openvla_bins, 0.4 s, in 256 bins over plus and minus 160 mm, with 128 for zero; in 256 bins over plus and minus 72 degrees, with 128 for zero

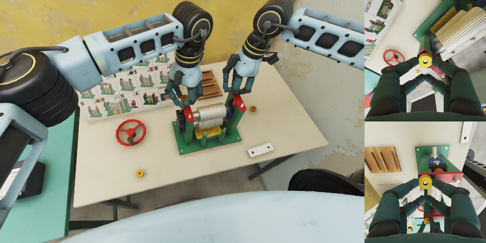R 158 -109 552, -17 52 84, 19 85 -49, 20, tips 19 -18 131, 19 19 131, -19 7 127, -19 -5 126. L 1 -65 526, -9 62 78, 87 43 -25, 20, tips 18 18 130, 19 -18 131, -19 -6 126, -19 6 126. Base. Camera 651, 0 -50 -87

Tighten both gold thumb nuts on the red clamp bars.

131 121 132 128 163 190 13 128 128 128 128 128 128 128 128 128 128 128 128 124 121 132 128 163 188 12 128 128 128 128 128 128 128 128 128 128 128 128 128 128 128
